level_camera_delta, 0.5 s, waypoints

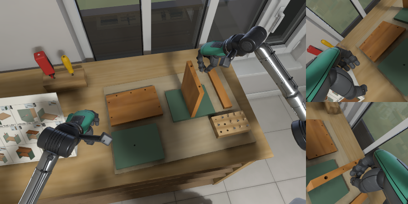R 198 615 503, 0 100 -2, -74 1 67, 0, tips 15 38 124, 24 52 126, 6 53 125, -10 40 64, -21 39 58. L -191 645 259, 1 100 -1, -1 -1 -100, 50, tips 15 -14 124, 21 -79 125, 4 -79 125, -13 -80 121, -28 -81 109. Base. Camera 880, 1 87 50, 100 -1 0

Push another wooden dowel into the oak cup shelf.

R461490538501500500500t500502499i500499500m500499500r500500500l500500501 L500500500500500500501t500500500i500500500r500500500l500500500 B500500500
